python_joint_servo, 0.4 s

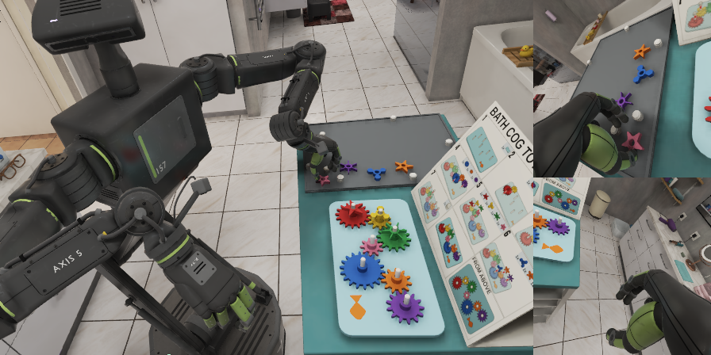R joints 98 72 -83 133 68 -86 68, 411 -267 182, -1 0 -100, 99 -13 -1, 45, tips 15 17 124, 24 76 125, 7 77 125, -10 40 66, -22 39 59. L joints 82 52 -96 133 57 -115 143, 370 261 49, 0 0 -100, -41 -91 0, 42, tips 15 -18 125, 24 -75 126, 7 -75 125, -10 -40 66, -21 -39 60. Torso joints 401. Base. Camera 685 -500 738, -43 64 -64, 88 46 -12
right.servo_j([1.717, 1.259, -1.449, 2.330, 1.188, -1.494, 1.192])
right.gripper.move(0.045)
right.move_thumb(0.015, 0.017, 0.124)
right.move_index(0.024, 0.076, 0.125)
right.move_middle(0.007, 0.077, 0.125)
right.move_ring(-0.010, 0.040, 0.066)
right.move_little(-0.022, 0.039, 0.059)
left.servo_j([1.433, 0.907, -1.678, 2.315, 0.989, -2.007, 2.501])
left.gripper.move(0.042)
left.move_thumb(0.015, -0.018, 0.125)
left.move_index(0.024, -0.075, 0.126)
left.move_middle(0.007, -0.075, 0.125)
left.move_ring(-0.010, -0.040, 0.066)
left.move_little(-0.021, -0.039, 0.060)
torso.move(0.401)
base.move(0.000, 0.000, 0.000)

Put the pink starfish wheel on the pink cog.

right.servo_j([1.719, 1.259, -1.447, 2.329, 1.190, -1.495, 1.191])
right.move_thumb(0.015, 0.016, 0.124)
right.move_index(0.024, 0.077, 0.125)
left.servo_j([1.452, 0.910, -1.717, 2.316, 1.006, -1.998, 2.539])
left.move_little(-0.022, -0.039, 0.059)
torso.move(0.400)
